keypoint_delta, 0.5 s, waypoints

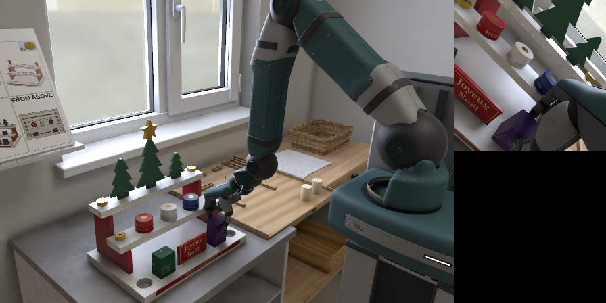R -9 551 936, -3 100 4, -77 -5 64, 18, tips 15 23 124, 15 67 125, 6 45 63. Base. Camera 1439, 1 35 94, 100 -3 0

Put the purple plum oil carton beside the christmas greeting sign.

R491503508500499501523503482t501514497i503487497m500500500 B501500500
